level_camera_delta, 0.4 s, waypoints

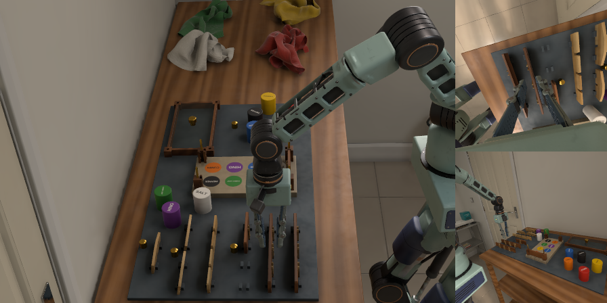R 22 1154 1188, 0 100 1, -100 0 6, 26. Base. Camera 1261, -4 60 80, 100 7 0

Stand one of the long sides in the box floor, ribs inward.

R489523448499500501500 B500500500
